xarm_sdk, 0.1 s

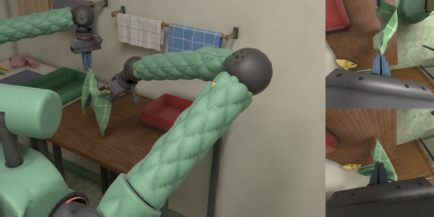R 616 172 230, 6 63 -78, -100 9 0, 2. L 641 318 317, 0 0 -100, -93 37 0, 2. Camera -357 -710 903, 73 48 -48, 56 -83 2
right.set_servo_cartesian([616.1, 171.6, 229.9, -179.7, 39.1, -94.7])
right.set_gripper_position(14)
left.set_servo_cartesian([641.4, 318.0, 316.9, -179.9, 0.1, -111.9])
left.set_gripper_position(17)

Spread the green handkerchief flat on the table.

right.set_servo_cartesian([611.6, 159.5, 238.5, -179.4, 30.5, -93.5])
right.set_gripper_position(22)
left.set_servo_cartesian([631.4, 320.8, 308.2, -180.0, 0.5, -107.4])
left.set_gripper_position(24)
